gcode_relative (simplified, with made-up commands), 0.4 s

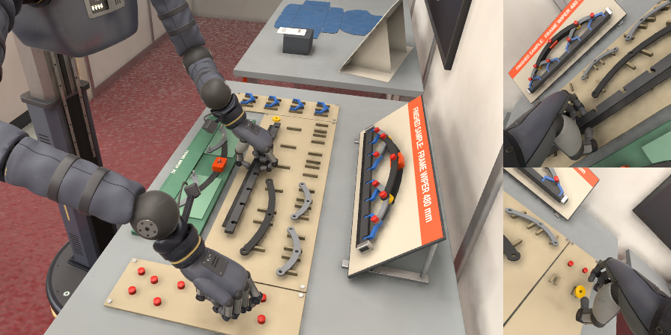R 634 -379 29, 0 0 -100, 98 18 0, 19, tips 17 23 107, 17 70 108, 6 44 74, -10 40 66, -22 39 59. L 496 35 5, -1 3 -100, -98 -18 0, 13, tips 17 -26 106, 18 -66 107, 7 -44 71, -10 -40 63, -21 -39 57. Camera 865 -791 658, -34 74 -58, 90 43 2

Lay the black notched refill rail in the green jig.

T1 G91 G1 X0.0 Y0.0 Z0.0 A0.0 B0.0 C0.0 S18.9
T2 G91 G1 X-0.1 Y-0.1 Z4.0 A0.0 B0.0 C0.0 S0.0
T2 M100 (thumb) 0.5 -1.3 0.2
T2 M100 (index) 0.1 1.4 0.1
T2 M100 (middle) 0.0 -0.1 -3.9
T2 M100 (ring) 0.1 0.1 -2.5
T2 M100 (little) -0.2 -0.1 -2.8
